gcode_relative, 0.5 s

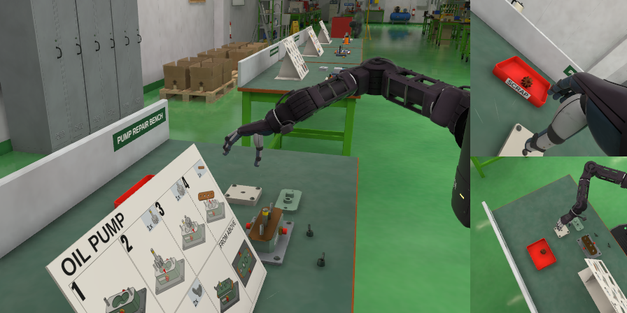R 599 -192 986, 28 5 -96, 96 -1 28, 74, tips 13 -4 104, 17 83 106, 3 83 106, -11 83 102, -23 83 88. Base. Camera 353 841 1375, 23 -91 -34, -97 -25 1

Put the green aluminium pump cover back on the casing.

G91 G1 X-106.3 Y-29.2 Z-18.2 A0.8 B13.4 C-0.3 S73.4
